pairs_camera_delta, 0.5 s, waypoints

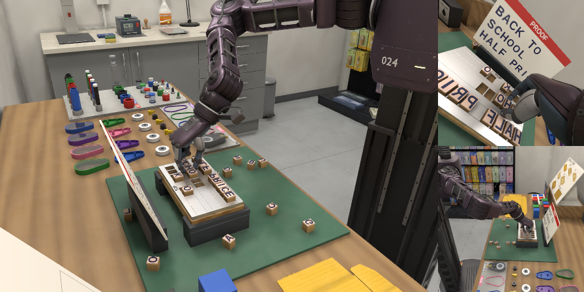R -70 48 785, 0 89 46, -90 20 -39, 9, tips 13 24 104, 13 52 106, 5 38 52, -8 36 47, -18 35 43. Base. Camera 491, 0 -89 -46

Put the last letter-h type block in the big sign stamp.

position x=-1 y=+0 z=+0 grip=+7 thumb thumb_x=+0 thumb_y=-6 thumb_z=+0 index index_x=+0 index_y=+4 index_z=+0 middle middle_x=+0 middle_y=+0 middle_z=+0 ring ring_x=+0 ring_y=+0 ring_z=+0 little little_x=+0 little_y=+0 little_z=+0 | base forward=+0 left=+0 turn_left=+0.0
